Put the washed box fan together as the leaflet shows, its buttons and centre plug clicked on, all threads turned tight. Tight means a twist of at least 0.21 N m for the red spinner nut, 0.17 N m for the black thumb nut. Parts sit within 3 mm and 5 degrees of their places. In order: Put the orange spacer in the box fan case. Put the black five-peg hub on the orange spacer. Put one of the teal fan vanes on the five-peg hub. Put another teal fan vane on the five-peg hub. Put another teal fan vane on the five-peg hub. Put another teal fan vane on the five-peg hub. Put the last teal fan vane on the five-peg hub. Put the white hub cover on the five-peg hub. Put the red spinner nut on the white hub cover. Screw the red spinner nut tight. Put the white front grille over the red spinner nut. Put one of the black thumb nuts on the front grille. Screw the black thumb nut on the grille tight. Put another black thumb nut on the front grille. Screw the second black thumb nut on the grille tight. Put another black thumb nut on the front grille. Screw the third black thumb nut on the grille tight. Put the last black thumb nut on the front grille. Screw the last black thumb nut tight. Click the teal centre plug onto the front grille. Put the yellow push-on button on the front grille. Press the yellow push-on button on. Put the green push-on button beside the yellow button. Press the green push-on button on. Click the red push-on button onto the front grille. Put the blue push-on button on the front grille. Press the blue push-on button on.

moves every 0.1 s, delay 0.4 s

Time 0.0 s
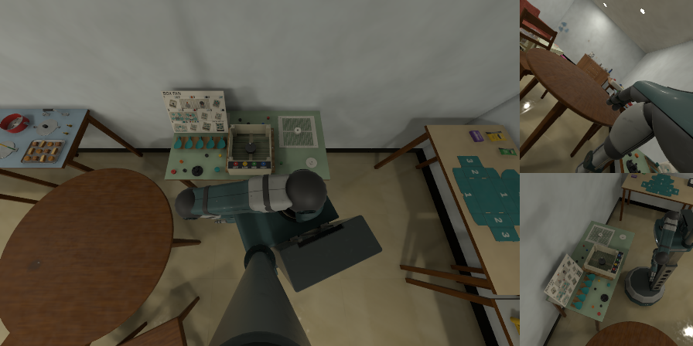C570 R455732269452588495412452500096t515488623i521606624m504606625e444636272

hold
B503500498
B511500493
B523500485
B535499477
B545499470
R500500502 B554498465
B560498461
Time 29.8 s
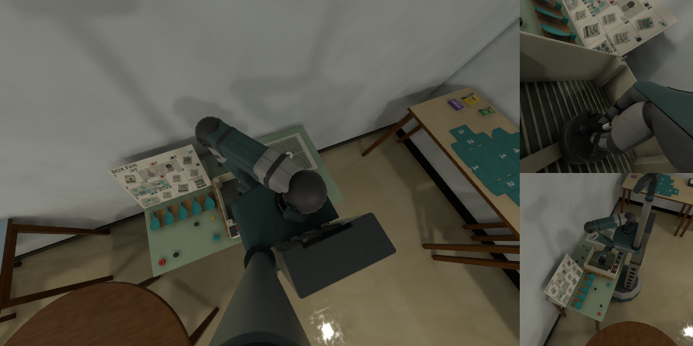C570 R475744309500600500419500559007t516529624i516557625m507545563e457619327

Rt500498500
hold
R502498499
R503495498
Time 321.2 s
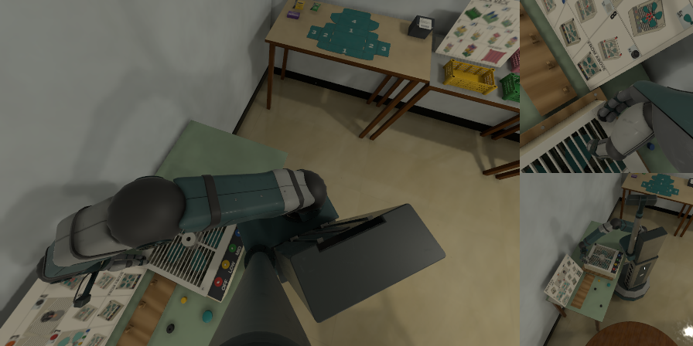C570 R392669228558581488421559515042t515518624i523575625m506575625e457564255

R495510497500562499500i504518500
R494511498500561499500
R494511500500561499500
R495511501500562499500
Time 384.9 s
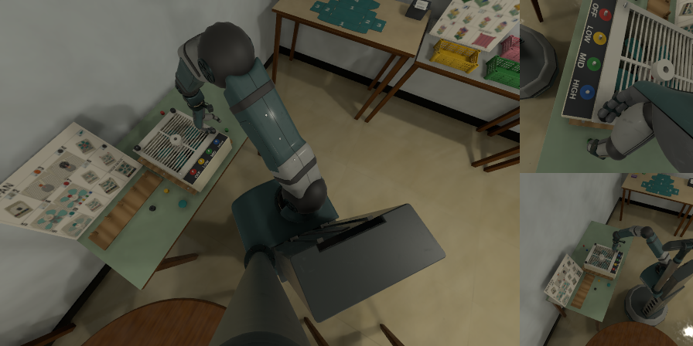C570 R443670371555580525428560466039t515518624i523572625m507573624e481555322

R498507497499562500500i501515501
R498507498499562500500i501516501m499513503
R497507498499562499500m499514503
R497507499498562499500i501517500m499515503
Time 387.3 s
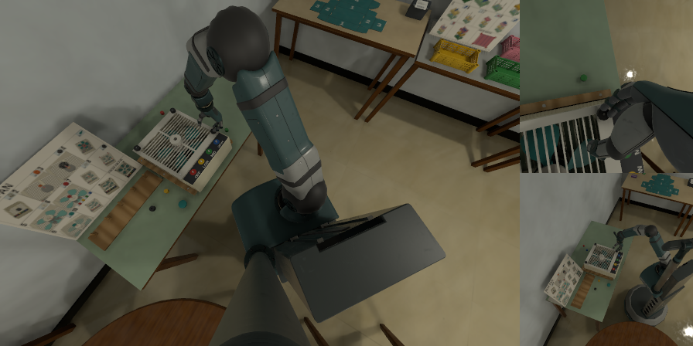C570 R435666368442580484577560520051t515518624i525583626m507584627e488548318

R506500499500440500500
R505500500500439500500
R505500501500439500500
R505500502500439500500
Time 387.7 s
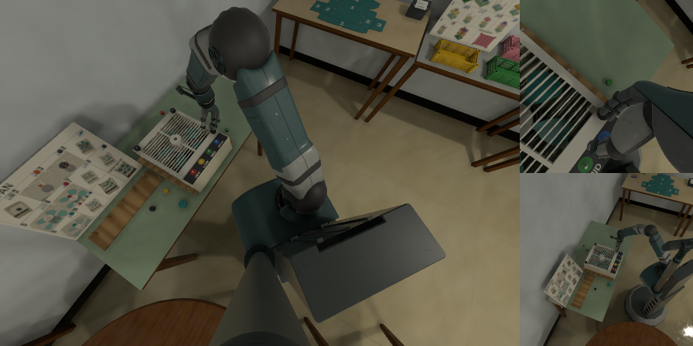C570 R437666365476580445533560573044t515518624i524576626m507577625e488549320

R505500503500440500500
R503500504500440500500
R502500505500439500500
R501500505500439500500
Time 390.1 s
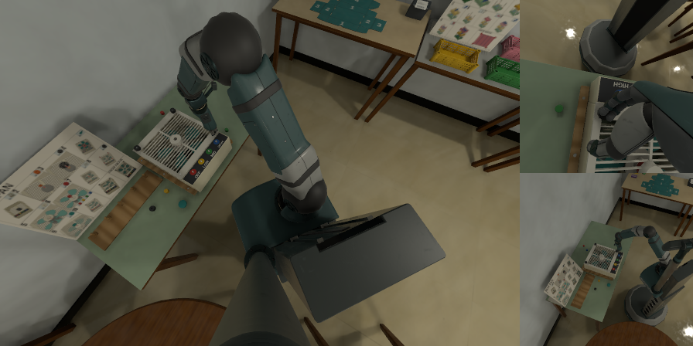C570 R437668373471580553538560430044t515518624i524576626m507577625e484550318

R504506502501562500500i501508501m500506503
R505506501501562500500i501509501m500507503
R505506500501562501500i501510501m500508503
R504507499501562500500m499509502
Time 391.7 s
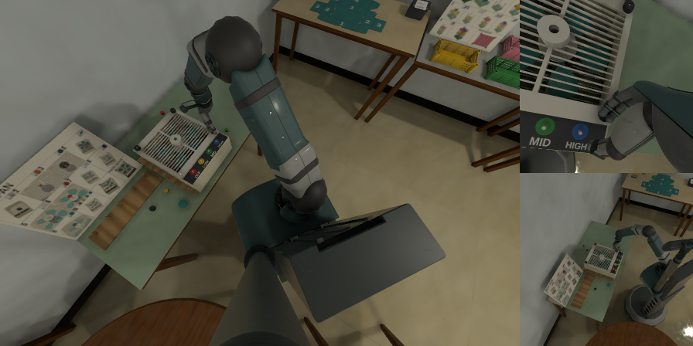C570 R441670365526581447464559572040t515518624i524573624m506573624e485553323

R497508503499562500500
R497509503499562499500i502517500
R498509503498562499500m501514503
R498510503499562499500i503516500
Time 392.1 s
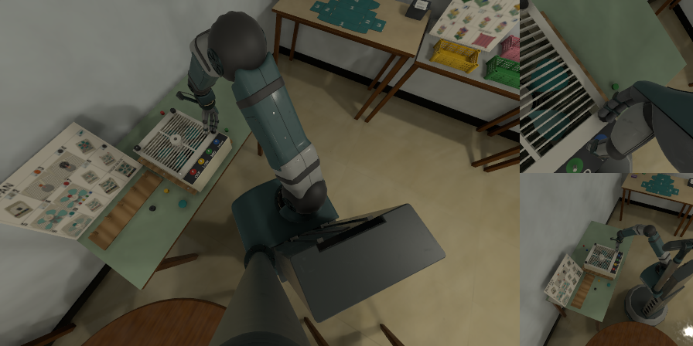C570 R437670365474580446533560573041t515518624i523573626m506574625e487551322

R498510503500562500500
R498509503500558500500
R498501502500538500500i502514500m499511503
R498493501m499510502
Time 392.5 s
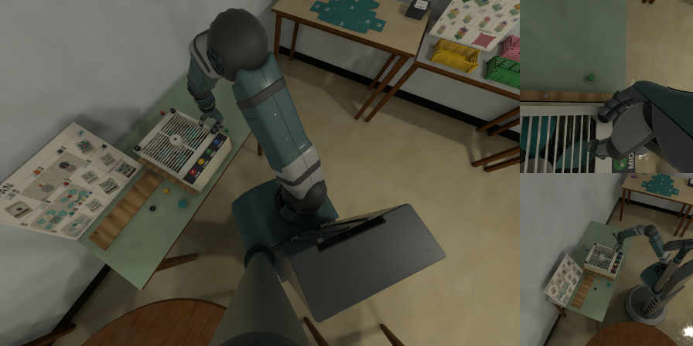C570 R435669369442580485577560520044t515518624i523577626m506578625e487549320

R498494500i501509500m498507501
R500497499i500503500m499501500
R500499500i498491500m500491498
R500500500500501500500i498487500m500489498
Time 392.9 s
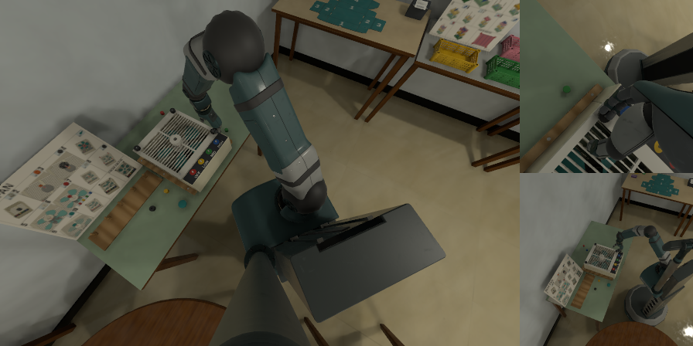C570 R435668372447580528571560462048t515518624i525581626m508581627e486549318

hold
Ri499494500m500496499
R500499501500499500500t500502500i500495499m500496499
R502498500501493501500t500506499i500496499m500496499
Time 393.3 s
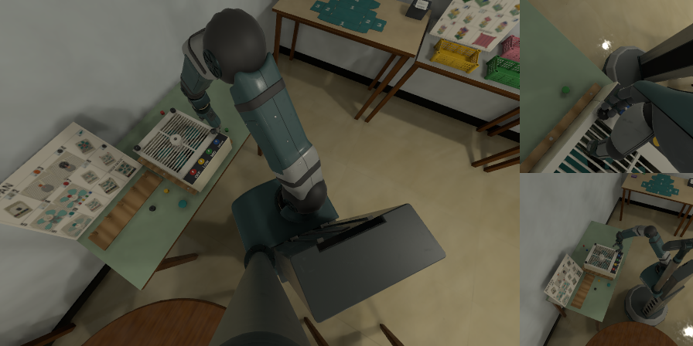C570 R435667371448580530570560461054t515518624i525588626m506585627e486548317

R503496499503485503500t500502500m500497500
R505496499506472504500t501507499i500496500m500496499
R506496499508461504500t500499500i500501500m501500500
R507497500511453503500i500501500m500501500
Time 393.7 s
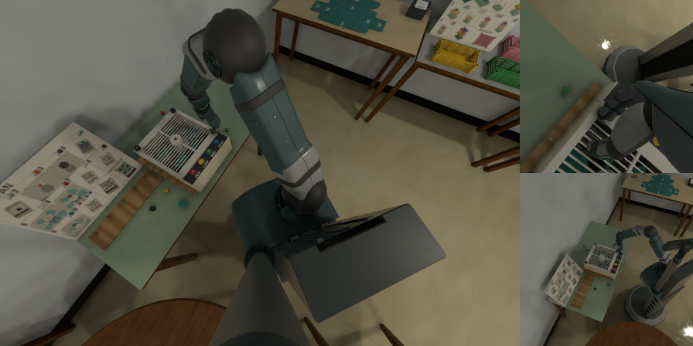C570 R435667371448580530570560460043t515518624i524576626m506576625e486548317

R506498500514449502500
R504503500516448500500
R502508500517448498500
R500507501518448495500
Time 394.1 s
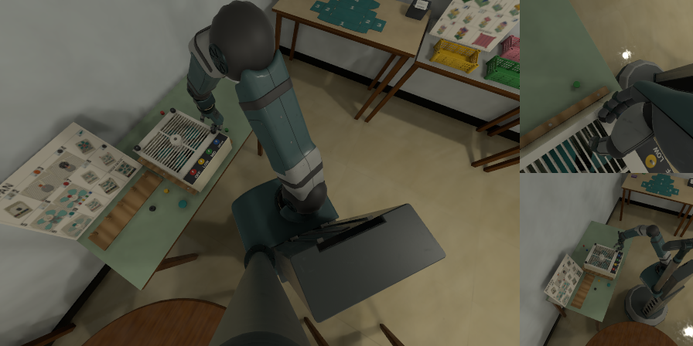C570 R437665370436576513576565493034t515523624i524572625m506572625e490545315

R499504501519449494500
R498502500520449493500
R497503499522450491500
R497503498523451490500
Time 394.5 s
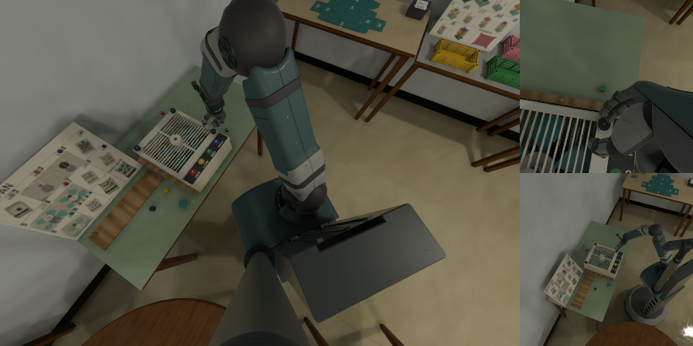C570 R438666369438576481555559559038t515521624i524574625m506574625e494543315

R497503497523452488500
R497503496524452487500
R497505495525454486500
R498506494526456486500
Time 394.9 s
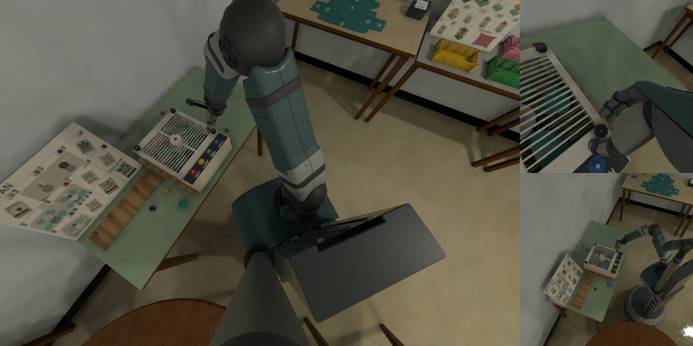C570 R439668369468589469499532595038t515521624i524574625m506574625e494543315

R499507494525460487500
R499506495519470489500
R499505497513480492500
R499503498507490496500
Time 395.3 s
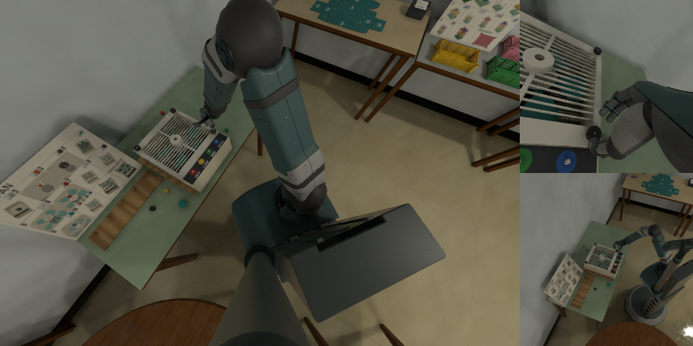C570 R439670369501600493439506579038t515521624i524574625m506574625e492543314

R500501499503496499500
hold
R500500500
R500501500
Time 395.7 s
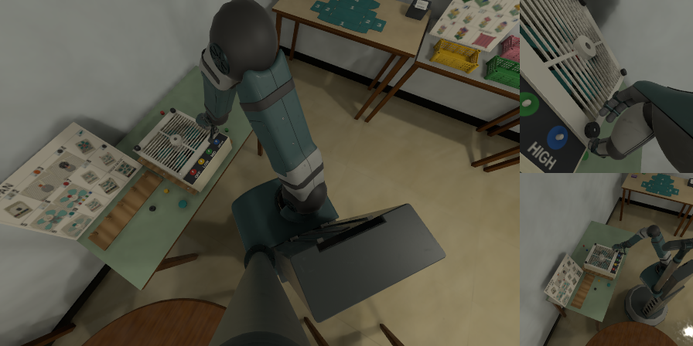C570 R439672368513596525410500544038t515520624i524574625m506574625e490544314

R500505499
R499509499
R499510500
R500508500
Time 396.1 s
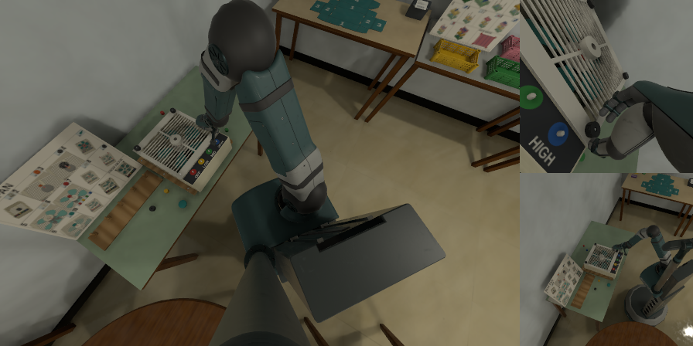C570 R439672368513595528409500541038t515520624i524574625m506574625e490544314

hold
Ri500500501
hold
Rt500504500i500496500m500496500
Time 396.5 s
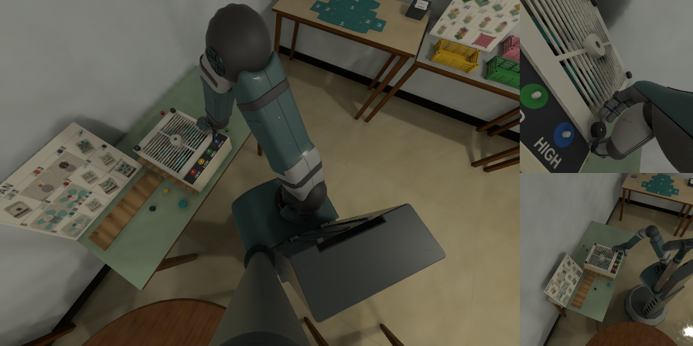C570 R439676368513595528409500541038t515520624i524574625m506574625e488546315

R501503500i500495500
Rm500496500
Rt500503500i500495500m500496500
Ri501495500m500496501
Rt500503501i501495500m500496501
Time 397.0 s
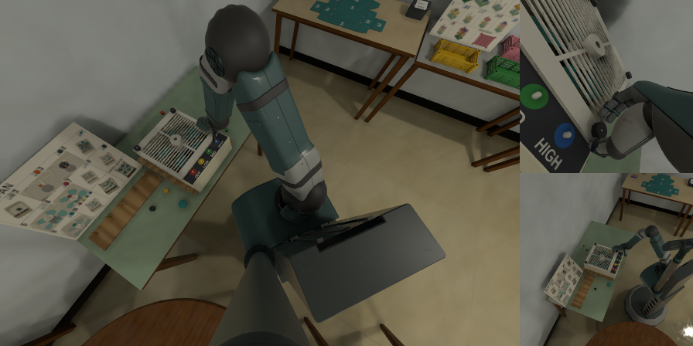C570 R438676368512595528409499541035t515522624i523573625m506572625e488546316

Rt500503500i500495500m500495500
Rt500504500i500495500m500494499
Rt500505500i500497500m500494500
Rt500503499m500498499
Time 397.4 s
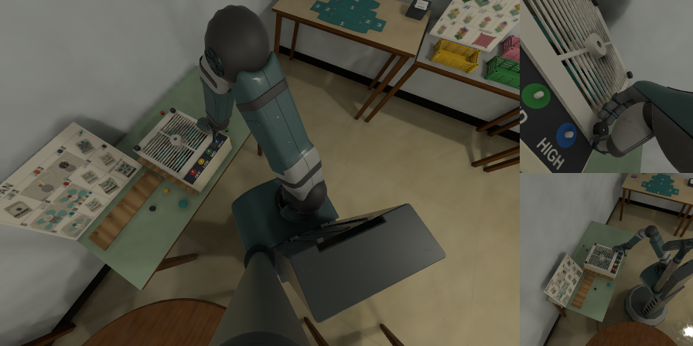C570 R439677368512595528409500541027t515525624i524567625m506567626e488547316

Rt501511497i499494498m500495497
Rt501519493i498490496m500491495
Rt502521493i498489496m500490495
Rt501521493m499489495
R500499500498502501500
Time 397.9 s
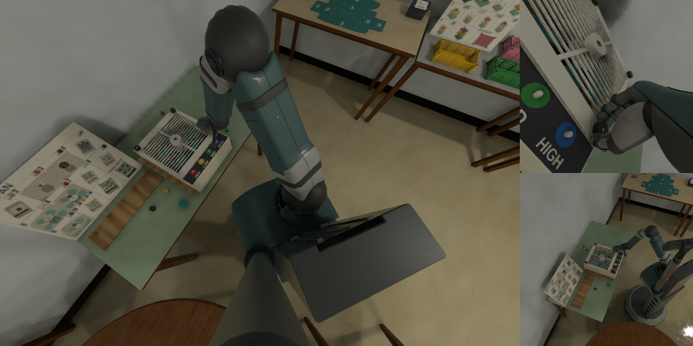C570 R439677368512595528409500541021t515528625i524564626m506563626e488547316

R500499501496505502500
R500499502495507503500
R500499502494508503500t501517494i499493498m500490496
R500499502494509503500t501514496i500495499m501492497
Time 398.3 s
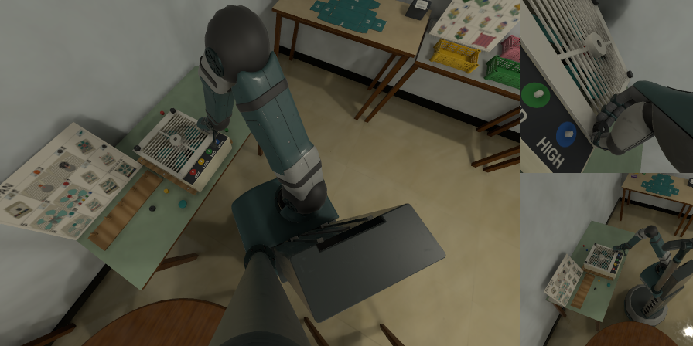C570 R439677368512595527409500541017t516530624i523562625m506563625e488547316

R500499502494509504500
R500499502495509504500i500497499
R501499502495509504500m499492497
R501499502495509504500t502516495
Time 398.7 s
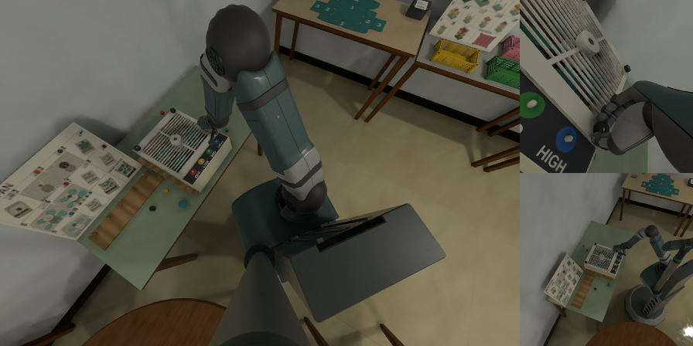C570 R439677368511598519414500551017t515530624i523561624m506563625e488547316

R501499502495509504500t503518494i499496499m499490496
R501499502495509504500t504520494i499495499
R501499502496509504500t504521493m499489495
R501499502496509505500i499494498m499488495
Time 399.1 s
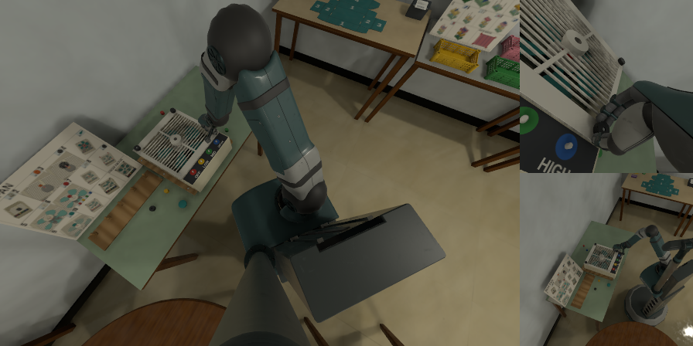C570 R439676368508599510422500562016t514530624i524560624m507563625e489547317

R501500502496509505500t505521493m499487495
R501500502496509505500
R502499502496509505500
R502499502496509505500
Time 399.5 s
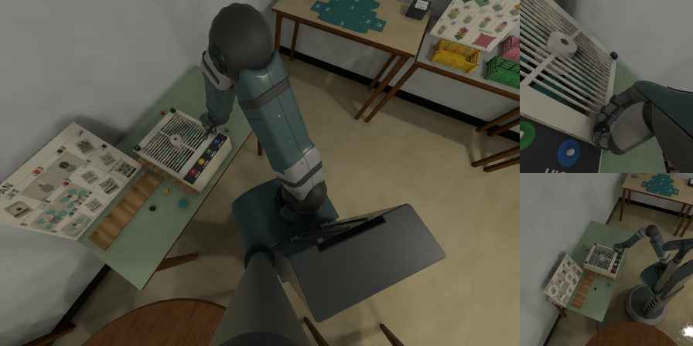C570 R439676368502600502430500572015t514531624i524559625m506563625e489547317

R502500502496509505500
R502500502496509505500
R502500502497509505500t507522492
R502500501497507504500
